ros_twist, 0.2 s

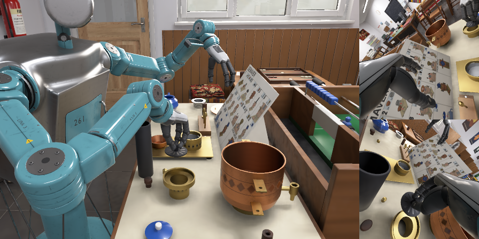R 469 -17 139, 1 7 -100, 47 88 7, 4, tips 15 38 123, 24 58 125, 6 56 125. L 545 344 237, 6 -5 -100, -76 64 -8, 85, tips 16 3 124, 24 -97 126, 6 -97 125. Base. Camera 674 -706 529, -25 88 -40, 96 26 -1

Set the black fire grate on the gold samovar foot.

right_twist: {linear: {x: -0.048, y: 0.216, z: -0.018}, angular: {x: -0.03, y: 0.00, z: 0.33}}
right_gripper: {position: 0.000}
right_thumb: {thumb_x: 0.000, thumb_y: 0.000, thumb_z: 0.000}
right_index: {index_x: 0.000, index_y: 0.000, index_z: 0.000}
right_middle: {middle_x: 0.000, middle_y: 0.000, middle_z: 0.000}
left_twist: {linear: {x: 0.000, y: 0.000, z: 0.000}, angular: {x: -0.02, y: 0.01, z: 0.01}}
left_gripper: {position: 0.085}
left_thumb: {thumb_x: 0.000, thumb_y: 0.000, thumb_z: 0.000}
left_index: {index_x: 0.000, index_y: 0.000, index_z: 0.000}
left_middle: {middle_x: 0.000, middle_y: 0.000, middle_z: 0.000}
cmd_vel: {linear: {x: 0.000, y: 0.000}, angular: {z: 0.00}}
